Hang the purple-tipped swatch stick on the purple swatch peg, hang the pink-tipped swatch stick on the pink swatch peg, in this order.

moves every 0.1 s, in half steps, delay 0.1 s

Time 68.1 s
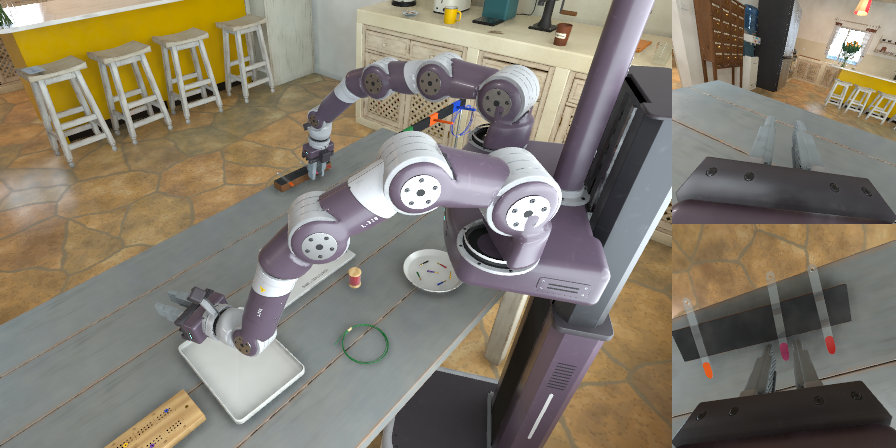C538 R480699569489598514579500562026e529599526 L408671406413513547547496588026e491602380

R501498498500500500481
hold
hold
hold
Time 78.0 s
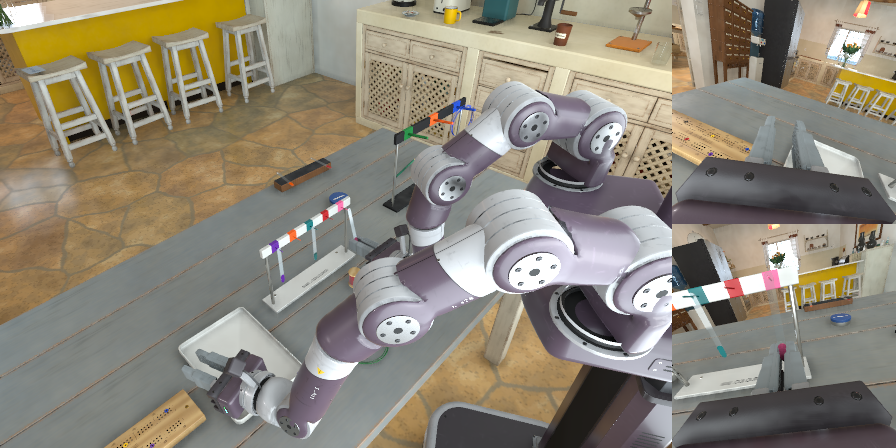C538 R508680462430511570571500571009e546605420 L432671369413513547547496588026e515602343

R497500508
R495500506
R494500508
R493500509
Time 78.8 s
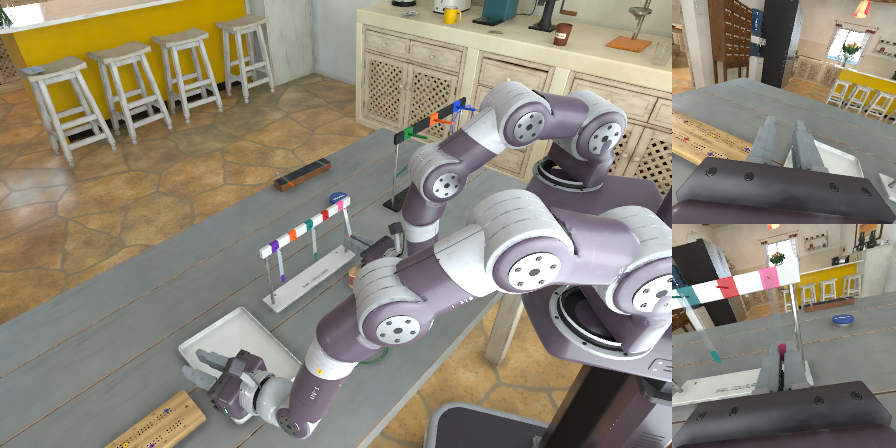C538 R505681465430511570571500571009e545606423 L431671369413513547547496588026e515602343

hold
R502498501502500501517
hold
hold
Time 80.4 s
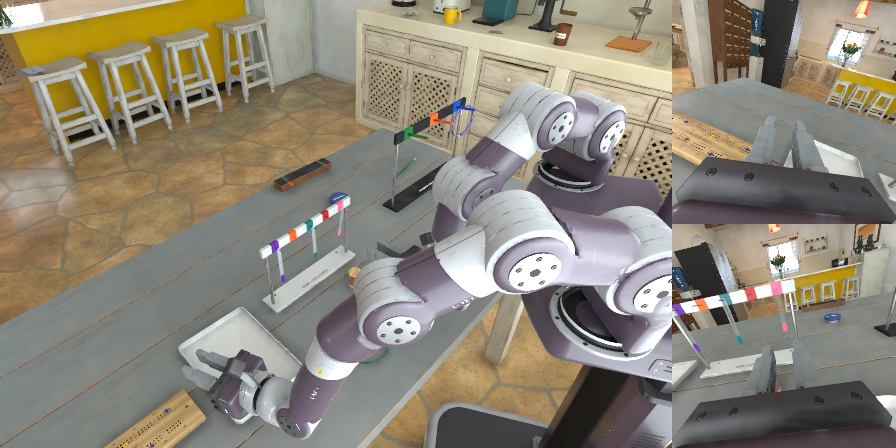C538 R520675450430510570571500571026e553602404 L432671369413513547547496588026e515603343

hold
hold
hold
hold
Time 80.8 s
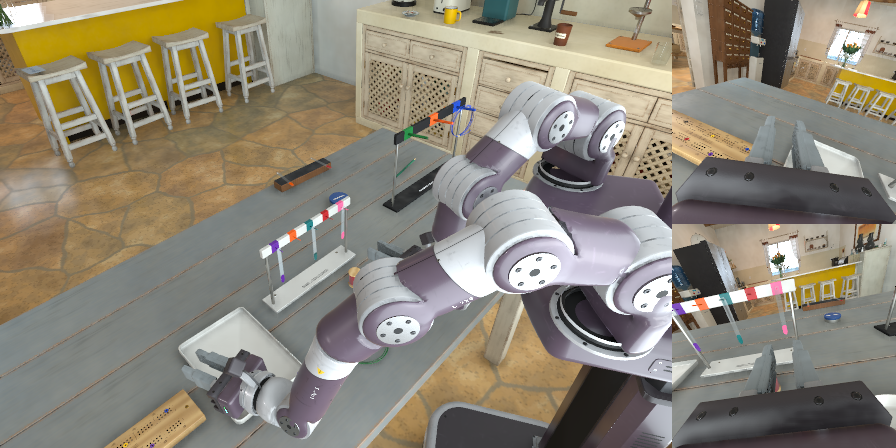C538 R520675450430511570571500571026e553601404 L432671369413513547547496588026e515603343

hold
hold
hold
hold
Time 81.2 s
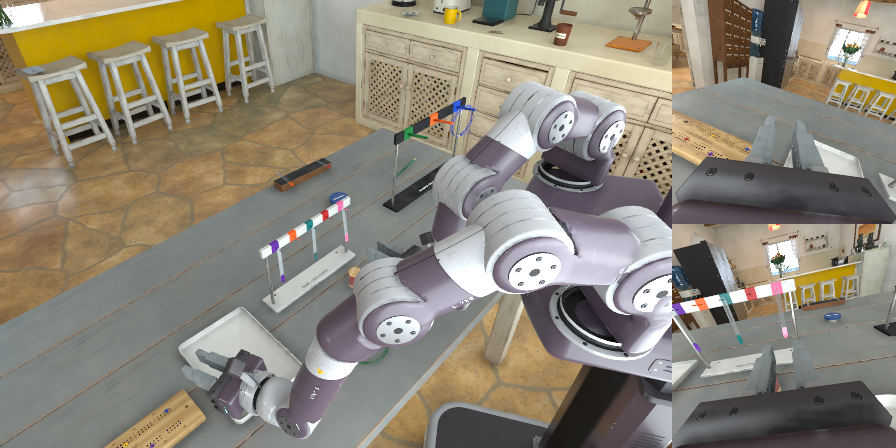C538 R520675450430511570571500571026e553601404 L431671369413513547547496588026e515602343

hold
hold
hold
hold
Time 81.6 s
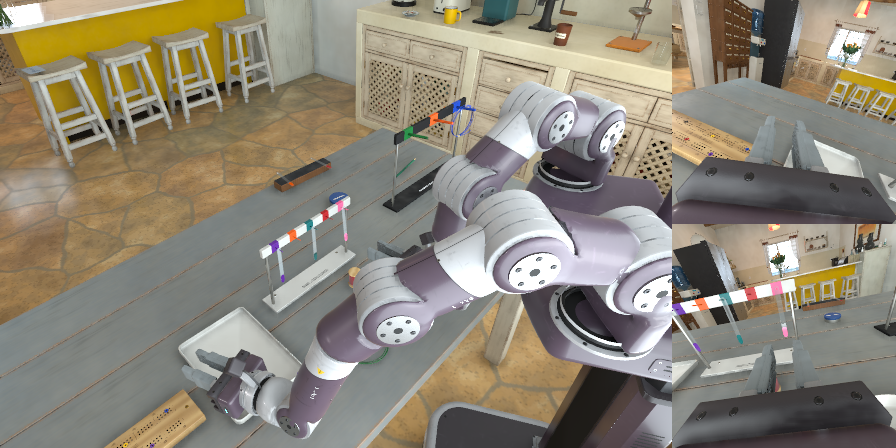C538 R520675450430511570571500571026e553601404 L432671369413513547547496588026e515602343

hold
hold
hold
hold
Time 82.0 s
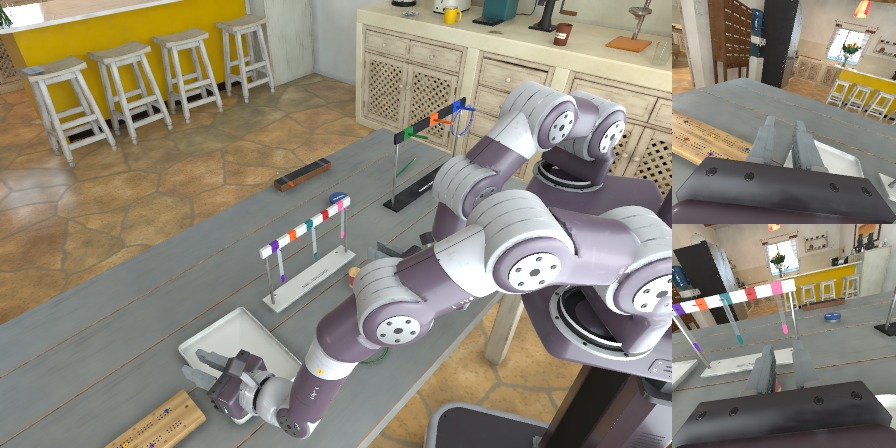C538 R520675450430511570571500571026e553601404 L431671369413513547547496588026e515602343

hold
hold
hold
hold
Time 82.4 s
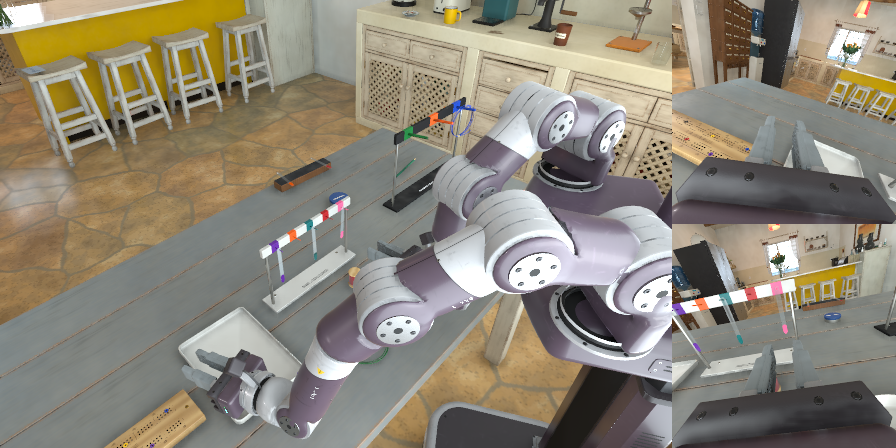C538 R520675450430511570571500571026e553601404 L431671369413513547547496588026e515602343

hold
hold
hold
hold
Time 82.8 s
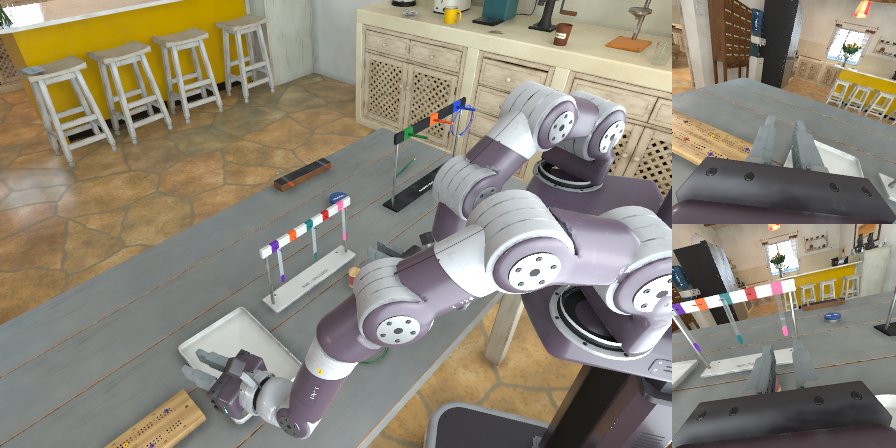C538 R520675450430511570571500571026e553601404 L431671369413513547547496588026e515602343

hold
hold
hold
hold
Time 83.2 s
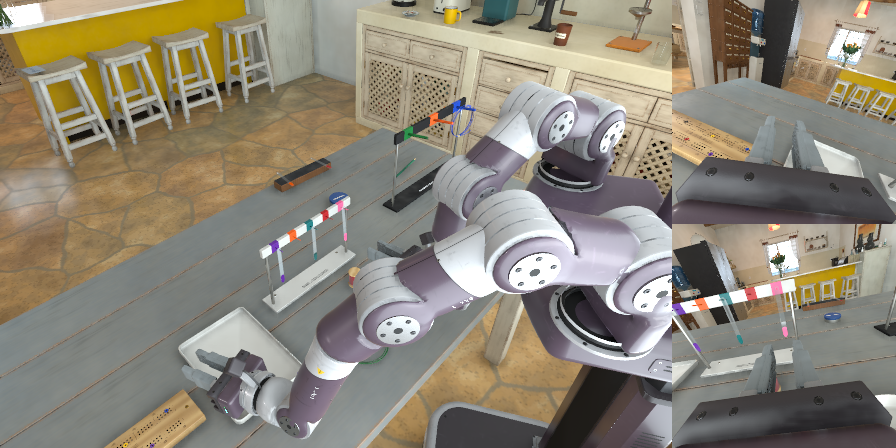C538 R520675450430511570571500571026e553601404 L432671369413513547547496588026e515602343

hold
hold
hold
hold
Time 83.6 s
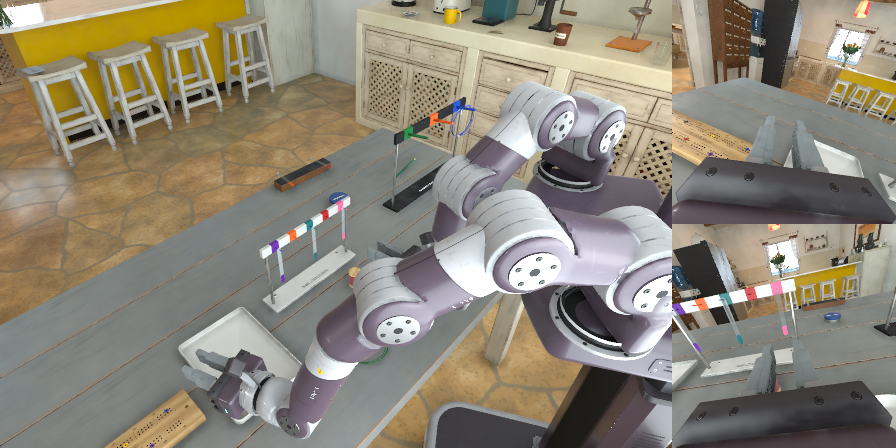C538 R520675450430511570571500571026e553601404 L432671369413513547547496588026e515602343

hold
hold
hold
hold
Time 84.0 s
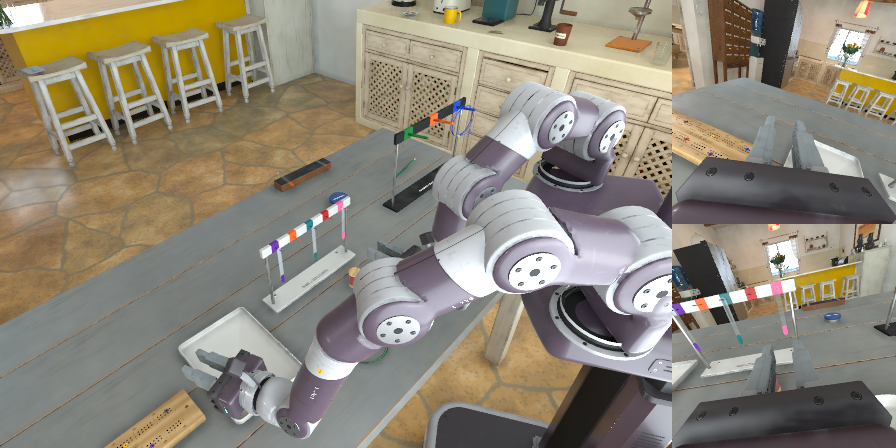C538 R520675450430511570571500571026e553601404 L432671369413513547547496588026e515602343

done
